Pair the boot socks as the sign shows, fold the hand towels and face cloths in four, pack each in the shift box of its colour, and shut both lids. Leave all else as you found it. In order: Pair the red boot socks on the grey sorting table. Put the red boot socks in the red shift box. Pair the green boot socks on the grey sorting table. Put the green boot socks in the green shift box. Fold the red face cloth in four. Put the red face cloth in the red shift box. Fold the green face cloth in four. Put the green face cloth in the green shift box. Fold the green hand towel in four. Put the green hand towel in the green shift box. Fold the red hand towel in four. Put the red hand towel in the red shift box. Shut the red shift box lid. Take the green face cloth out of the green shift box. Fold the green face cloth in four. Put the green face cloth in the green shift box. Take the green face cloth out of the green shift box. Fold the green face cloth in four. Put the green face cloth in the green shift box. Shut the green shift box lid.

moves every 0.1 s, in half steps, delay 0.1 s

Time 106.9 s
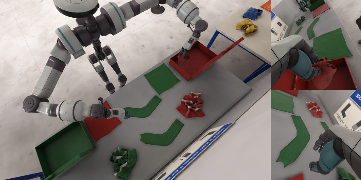C565 R452748314500600500600500503040t521528653i530588654m506588654e313697322 L595740459500600500562500579010t520458653i530430655m506425654e544666559

L521504527
L510502513
hold
L500500498
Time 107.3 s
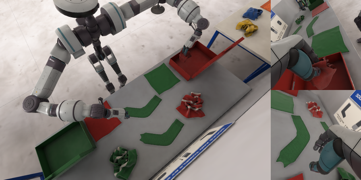C565 R452748314500600500600500503040t521528653i530588654m506588654e313697322 L597741461500600500562500579010t520458653i530430655m506425654e544666560

hold
hold
hold
hold
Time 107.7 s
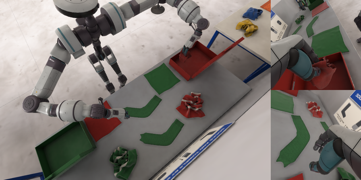C565 R452748314500600500600500503040t521528653i530588654m506588654e313697322 L597740461500600500562500579010t520458653i530430655m506425654e544666560

hold
hold
hold
hold
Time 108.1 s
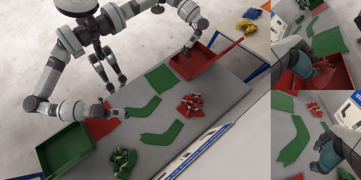C565 R452748314500600500600500503040t521528653i530588654m506588654e313697322 L597740461500600500562500579010t520458653i530430655m506425654e544666560

hold
hold
hold
hold
